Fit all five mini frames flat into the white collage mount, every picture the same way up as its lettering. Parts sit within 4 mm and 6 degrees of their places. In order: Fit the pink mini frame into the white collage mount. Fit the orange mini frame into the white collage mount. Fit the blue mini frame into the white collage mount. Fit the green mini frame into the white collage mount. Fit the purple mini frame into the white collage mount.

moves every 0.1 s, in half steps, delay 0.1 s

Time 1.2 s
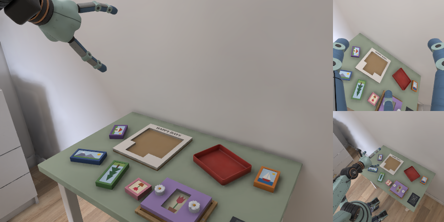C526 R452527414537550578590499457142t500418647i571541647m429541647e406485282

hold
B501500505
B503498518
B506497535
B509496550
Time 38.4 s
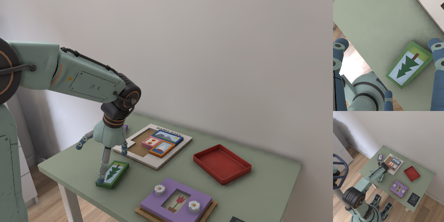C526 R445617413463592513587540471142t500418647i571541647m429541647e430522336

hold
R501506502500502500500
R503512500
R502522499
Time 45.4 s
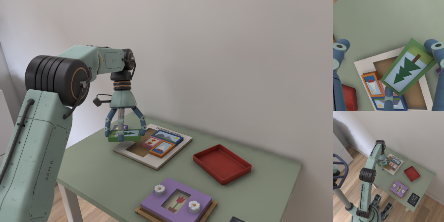C526 R460613443504593462490538592131t500420647i567536646m444533646e440543381

R553502545502422499500
R551502546502424499500
R551504549502428499500
R548508551502436499500
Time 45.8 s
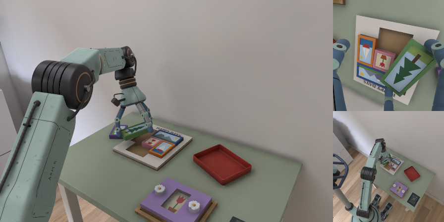C526 R472614453523593471442538572131t500420647i567536646m444533646e440547385

R538514542502456499500
R524518524502478499500
R513514513
R505508506503496500500
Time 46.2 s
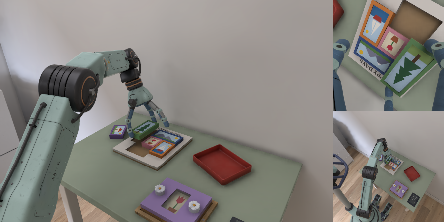C526 R479617460531593478425538554131t500420647i567536646m444533646e442550389

hold
R500500500
hold
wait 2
R498502504
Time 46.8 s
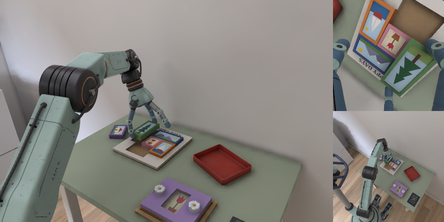C526 R479617461531593480424537553131t500420647i567536646m444533646e442551389

R498506507498500501500
R498506507
R500504503498500501500
R500506500
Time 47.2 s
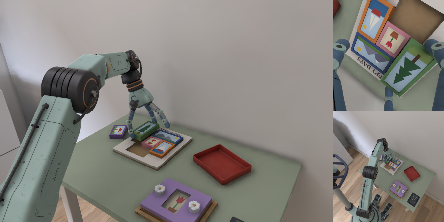C526 R479618462531593479424537553131t500420647i567536646m444533646e442552390

R500510500
R500510500
R502510499
R503510498
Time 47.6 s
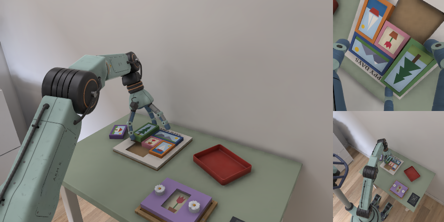C526 R479620462530593479424537553131t500420647i567536646m444533646e442553391

R502512499
R500510500
R501506502
R501502502
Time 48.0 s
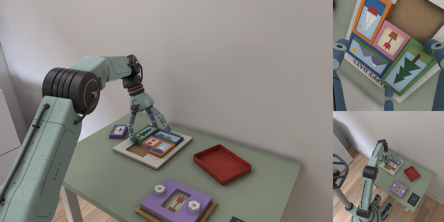C526 R479623462530593479424537553131t500420647i567536646m444533646e442553391

hold
hold
R498502501i496499501m499500500
Ri499500500m500499500
Rt500498500i502501500m498501500
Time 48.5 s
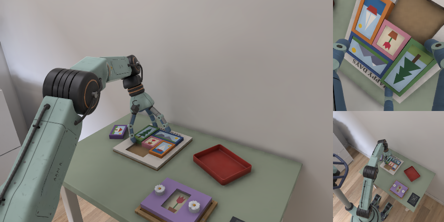C526 R479623462530593479424537553132t500420647i567536646m443533646e442553391

R500500500t500496500i504502500m497503500
R500496500i506505500m490508500
R500492500t500499500i503504501m485510499
R500488500t500502500i500502501m488507499
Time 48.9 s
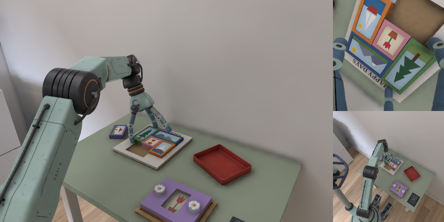C526 R479622462530593479424537553142t500416646i572539645m436538647e442553391

R500486500i498500501m496502500
R500490500t500502500i498500501m501499501
Rm502498501
hold
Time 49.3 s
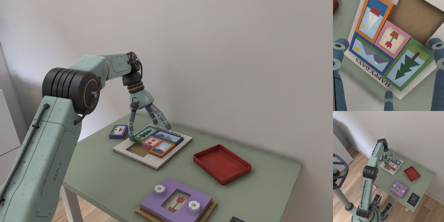C526 R479620462530593479424537553142t500419647i571541647m429542646e442553391

hold
R500486500t500512500i490494500m510494500
R492472503500498500500m510494500
R461470515500484500500t500510500i491495500m509494500
R428480528499468498500t500506499i493496499m503498499
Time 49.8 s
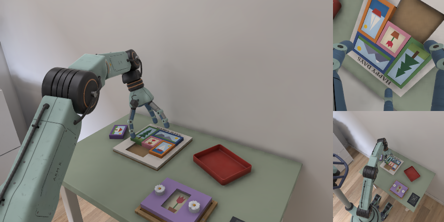C526 R479617463530593479423537552128t500428647i563536647m437536647e442552391

R409488536499458498500t500505500i497498500m504498500
R402498541499452498500t500504500i497498500m504498500
R404506540500452497500t500497501i497498501m504498501
R413512535500458497500t500503501i488494501m511494501
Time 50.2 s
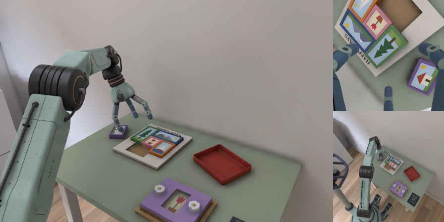C526 R461614470536592488412538528115t500435647i557533647m443533647e434550391

R444516523500474500500t500499500i499500500m502499500
R471520512500486500500t500508500i492496500m509495500
R489516506t500500499i505503499m496503499
R496506501t500500499
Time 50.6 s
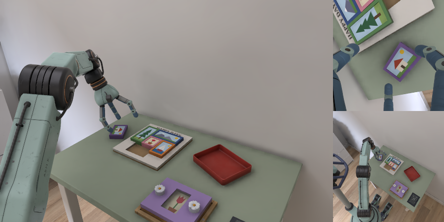C526 R448618476539592496409540508105t500436647i551530648m449530647e428550391

Rm494503499
R500500500
hold
hold
R500506500500500503500
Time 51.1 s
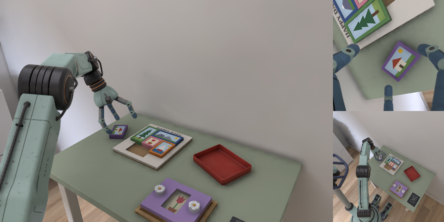C526 R447618476539592497408540508111t500436646i555532647m445532646e428550392

R498514501
R498524501500498500500
R500532500500498500500
R500528500
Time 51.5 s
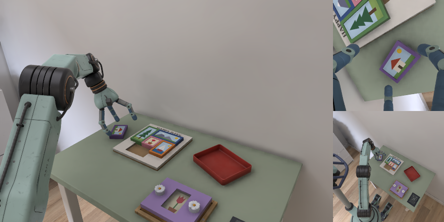C526 R447621476538592497408539507111t500436646i555532647m445532646e428551392

R500518500
R500508500
hold
R500500500
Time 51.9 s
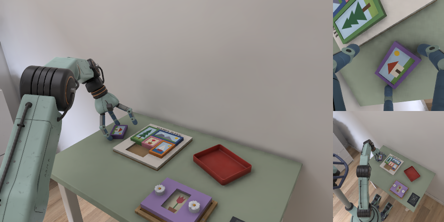C526 R447626476538592497408538507111t500436646i555532647m445532646e428551392

hold
Ri493496500m508496500
Ri490494501m510494501
Ri490494501m510494501
Ri492495500m508496500
